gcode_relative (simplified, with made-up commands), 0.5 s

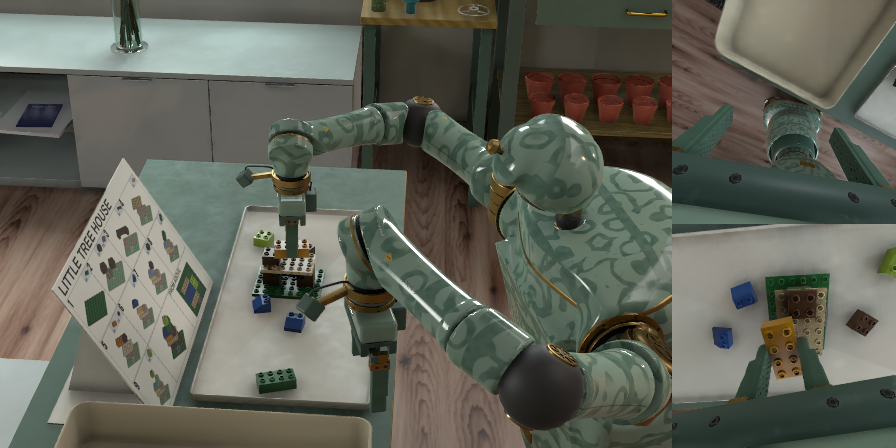R 481 -421 900, 1 0 -100, -11 -99 0, 30. L 462 164 1059, 0 0 -100, 0 -100 0, 110. Base. Camera 720 1307 2002, -16 -84 -52, -98 18 1

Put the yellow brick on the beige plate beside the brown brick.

T1 G91 G1 X-13.4 Y-18.5 Z-5.5 A0.1 B0.4 C-9.3 S0.0
